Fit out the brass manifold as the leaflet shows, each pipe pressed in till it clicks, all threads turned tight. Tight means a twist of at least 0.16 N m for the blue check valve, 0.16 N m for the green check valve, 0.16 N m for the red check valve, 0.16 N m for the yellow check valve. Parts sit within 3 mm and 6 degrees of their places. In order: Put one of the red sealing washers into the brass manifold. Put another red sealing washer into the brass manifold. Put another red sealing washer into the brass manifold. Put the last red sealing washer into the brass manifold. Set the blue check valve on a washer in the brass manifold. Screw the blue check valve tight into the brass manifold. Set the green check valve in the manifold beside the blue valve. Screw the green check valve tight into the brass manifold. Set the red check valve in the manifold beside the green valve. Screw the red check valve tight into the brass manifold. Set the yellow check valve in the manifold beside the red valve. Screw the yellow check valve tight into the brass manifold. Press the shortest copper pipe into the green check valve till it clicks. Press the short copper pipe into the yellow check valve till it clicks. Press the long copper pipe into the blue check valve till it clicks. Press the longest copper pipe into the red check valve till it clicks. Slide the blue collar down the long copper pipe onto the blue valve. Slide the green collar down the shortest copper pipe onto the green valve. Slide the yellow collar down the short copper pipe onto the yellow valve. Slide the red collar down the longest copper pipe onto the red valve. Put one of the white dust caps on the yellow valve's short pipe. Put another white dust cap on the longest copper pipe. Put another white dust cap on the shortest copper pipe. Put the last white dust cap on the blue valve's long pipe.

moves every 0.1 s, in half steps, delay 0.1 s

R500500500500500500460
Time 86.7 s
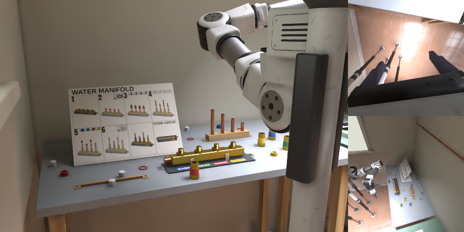C514 R614541497500600500576500564110e526504489

R500488500500498500460
R500472500500498500460
R500470500500496500500
R500482500500494500460
R500492500500496500461
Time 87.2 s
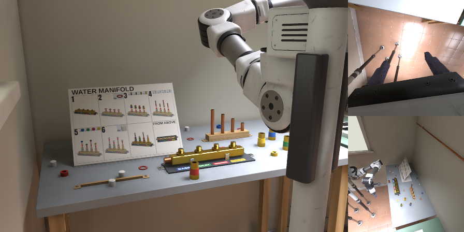C514 R614537497500600500575500567075e527502488

R500498500500498500500
hold
hold
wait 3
B500498500
B501494501
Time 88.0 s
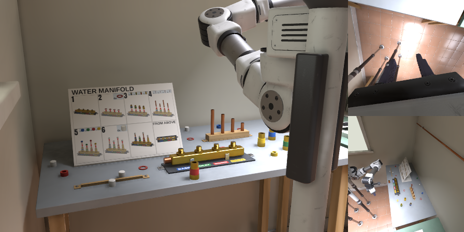C514 R614536497500600500574500567050e527501488

B501489502
B502485503
B502482504
B502478505
B502474505
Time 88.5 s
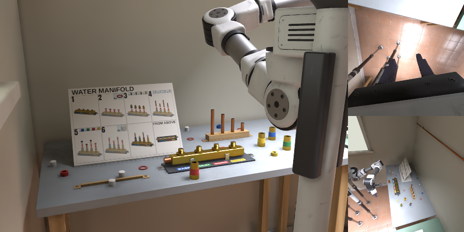C514 R618536503500600500573500568050e531501493

B503471505
B504468506
B504465507
B504462508
B504460508
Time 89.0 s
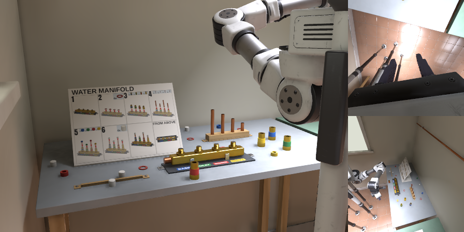C514 R627536516500600500572500570050e540501504

B505458508
B505457508
B505456509
B505455509
B505455509
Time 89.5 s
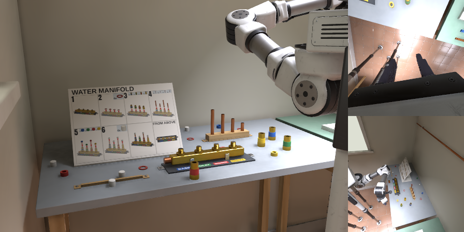C514 R638536534500600500569500572050e552501519

B505455509
B505455509
B505455509
B505457508
B504458508
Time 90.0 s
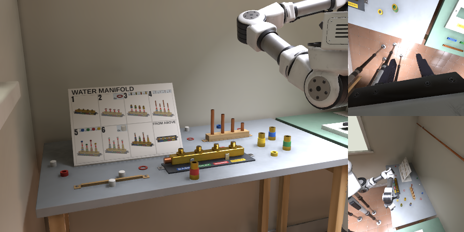C514 R649536553500600500567500574050e563501535

B504460508
B504463508
B504466507
B503468506
B503471505
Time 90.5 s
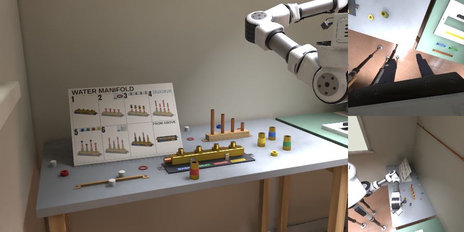C514 R657536568500600500565500576050e572501548

B503474505
B503478504
B502482504
B501486503
B501490502
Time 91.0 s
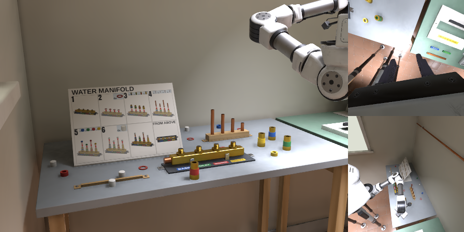C514 R662536577500600500564500577050e577501556

B501494501
hold
hold
hold
hold
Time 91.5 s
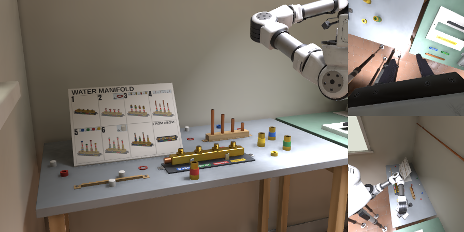C514 R662536578500600500564500577050e578501557

hold
R477514502500494500500
R451530500500488500500
R426542500500482500500
R414550501500478500500
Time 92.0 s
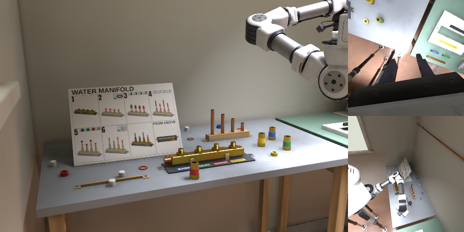C514 R653542579500600500557500582050e569504554

R408554500500476500500
R408554500500476500500
R407552502500478500500
R407554502500478500500
R408554500500476500500
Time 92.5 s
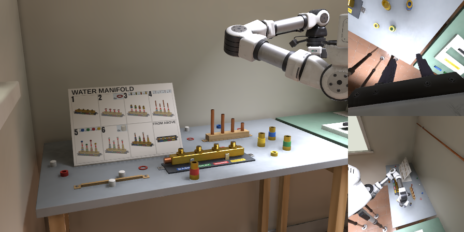C514 R629556579500600500539500592050e549514539

R408554500499476502500
R408554500499478502500
R409552503500478500500
R409552503500476500500
R408554500500476500500
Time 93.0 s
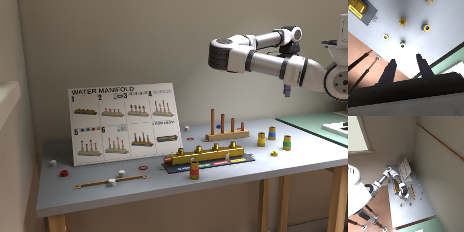C514 R604570579500600500518500598050e535524522

R408554500500478500500
R407554502500478500500
R407552502501476503500
R408554500501476503500
R410554501500478500500
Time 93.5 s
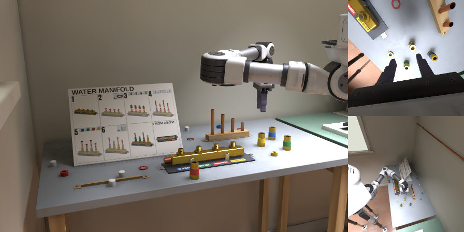C514 R580585579500600500497500600050e529532505

R410554501500478500500
R409556503500476500500
R411560502500476500500
R414564501500476500500
R423566501502478501500
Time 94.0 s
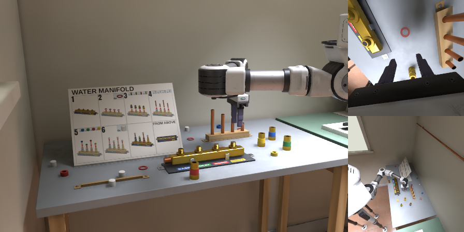C514 R556601580501600500476501597050e527540494

R444562500501482503500
R466552501499486502500e501528494
R484528501e501520498
R496510500
R500500500502500501500
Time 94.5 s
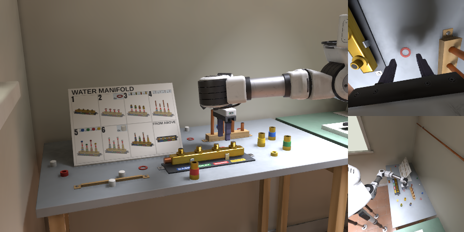C514 R547611579500600499466501594050e527546492

R500498500
R500502500
R500522500
R499544497
R499552497
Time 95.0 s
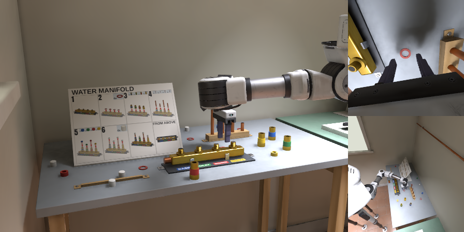C514 R547614579500600500466500594050e527547491

R499548497
R500528500
R500510500
hold
hold
R500500500500500500460
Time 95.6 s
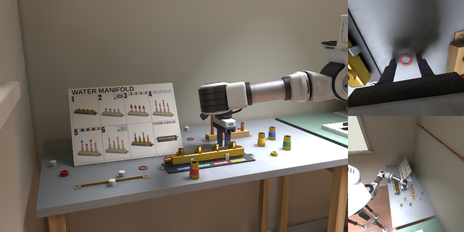C514 R547622579500600500466500594050e527551491

R500500500500500500460
R500500500500500500460
hold
hold
R500500500500500500462
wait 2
R500496500
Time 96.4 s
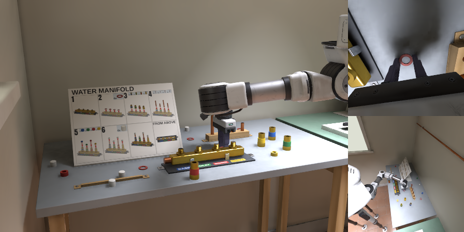C514 R547622579500600500466500594032e527551491

R501476498
R499452493
R489434474500496500500
R480430452500492500500
R473436434500490500500e499474428
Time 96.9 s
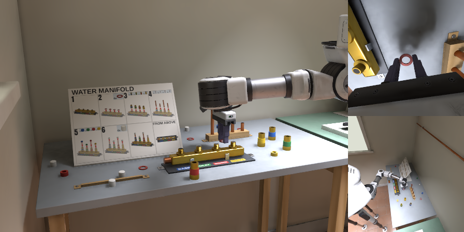C514 R545610574500600501463499593032e526545485

R468446425498490499500
R467452420498490499500
R466456417498488499500
R466460417500488500500
R467470420500490500500
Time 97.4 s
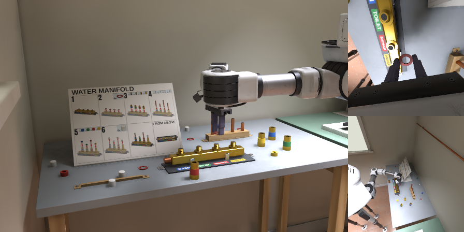C514 R537597553500600501454500589032e529539462

R475496443500492500500
R486522466498494499500
R494524486
hold
hold
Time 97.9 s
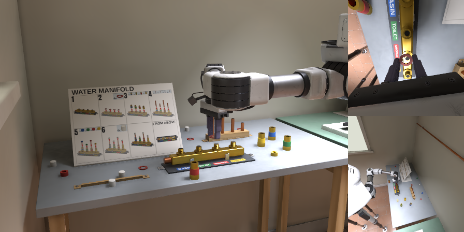C514 R533599544500600500450500587032e532539453

hold
R509518509
R518534514
R516534513
R506526505
R502522501
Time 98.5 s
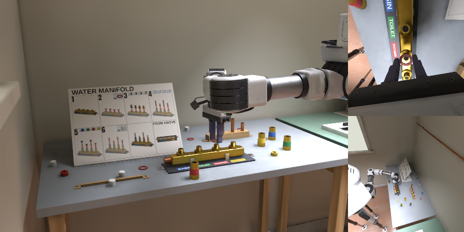C514 R535604546500600500450500587032e531541456

R500520500
R500520500
R500520500
R500514500
hold
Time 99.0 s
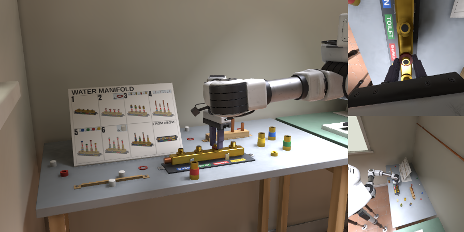C514 R536610546500600500450500587032e531544456

hold
R500502500500500500518
hold
hold
hold
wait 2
